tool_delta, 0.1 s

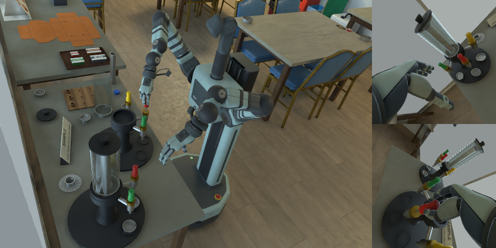R -46 915 1151, 0 100 0, -19 0 -98, 13, tips 13 25 104, 20 50 105, 5 50 105, -8 37 47. L 81 799 723, 0 100 1, 85 0 53, 81, tips 13 10 103, 18 -89 104, 3 -89 105, -11 -90 102. Base. Camera 1939, 10 66 74, 99 -16 0

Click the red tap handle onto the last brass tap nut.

R499500503498504500487t500507498i499498499m500494497r500500500 L500500500500500500500 B500500500
